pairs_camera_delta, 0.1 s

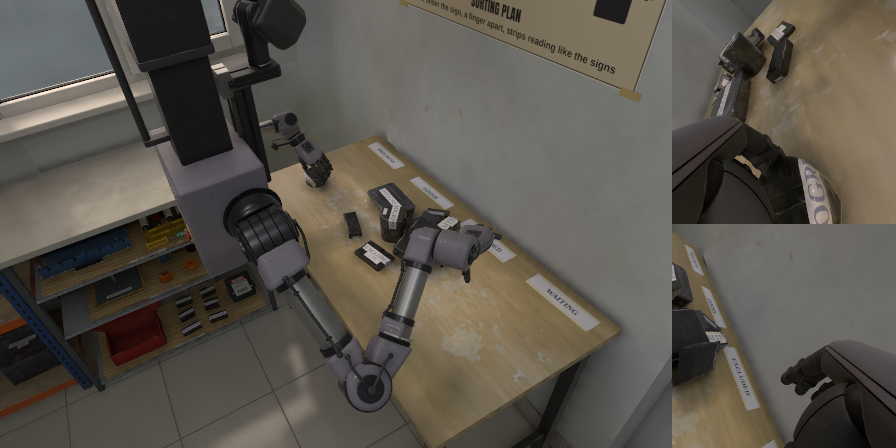R 333 81 1153, 35 58 74, 35 -81 48, 96, tips 15 -12 123, 26 105 124, 5 106 125, -16 106 122, -40 102 103. L -82 -187 1802, 22 65 73, -68 -43 59, 80, tips 15 -1 125, 25 -96 127, 5 -95 125, -15 -93 122, -38 -93 108. Base. Camera 1075, -9 -75 -66

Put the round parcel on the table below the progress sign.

R: position x=+0 y=+0 z=+0 thumb thumb_x=+0 thumb_y=+0 thumb_z=+0 index index_x=+0 index_y=+0 index_z=+0 ring ring_x=+0 ring_y=+0 ring_z=+0 | L: position x=+0 y=+0 z=+0 rotation rx=+0.0 ry=-0.2 rz=+0.0 grip=-14 thumb thumb_x=+0 thumb_y=-5 thumb_z=+1 index index_x=+0 index_y=+2 index_z=+1 middle middle_x=+0 middle_y=+4 middle_z=+0 ring ring_x=+0 ring_y=+0 ring_z=+0 little little_x=+0 little_y=+0 little_z=+0 | base forward=+0 left=+0 turn_left=+0.0
